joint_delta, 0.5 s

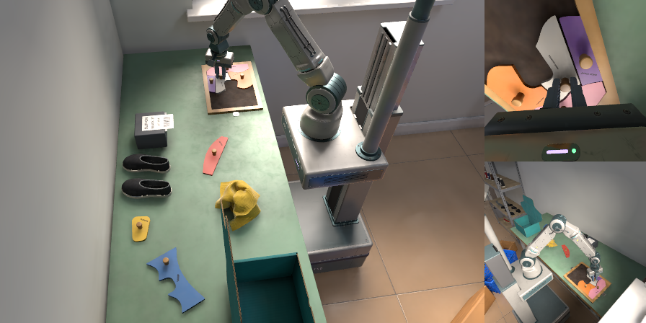R joints 38 37 -14 107 5 34 -119, 378 -394 830, -4 -10 -99, 92 -39 0, 16. Torso joints 474. Base. Camera 535 1014 1936, -12 -63 -77, -99 16 1

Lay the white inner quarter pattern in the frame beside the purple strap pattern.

R503507502489500504499484 B500500500
